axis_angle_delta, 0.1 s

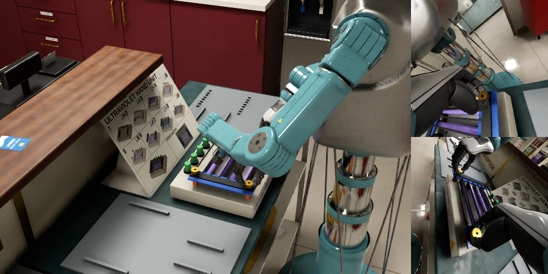R 284 -46 118, -1 0 -100, 72 69 -1, 19, tips 14 30 124, 24 64 125, 7 65 125. L 286 205 119, 1 0 -100, 86 51 1, 19, tips 16 -31 124, 24 -65 125, 6 -64 124. Base. Camera -67 1319 1070, 33 -76 -56, -92 -39 -2

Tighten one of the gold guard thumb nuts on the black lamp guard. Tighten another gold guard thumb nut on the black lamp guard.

right position: 0.0 0.0 0.0; rotation: -0.02 -0.01 -1.00 22.0; gripper: 0.4; thumb: 0.1 0.4 -0.1; index: 0.0 -0.2 -0.1; middle: 0.0 -0.2 -0.1
left position: 0.0 0.0 0.0; rotation: 0.02 0.01 -1.00 21.3; gripper: 0.4; thumb: 0.0 -0.5 -0.1; index: 0.0 0.3 -0.1; middle: 0.0 0.2 -0.1
base: 0.0 0.0 0.0
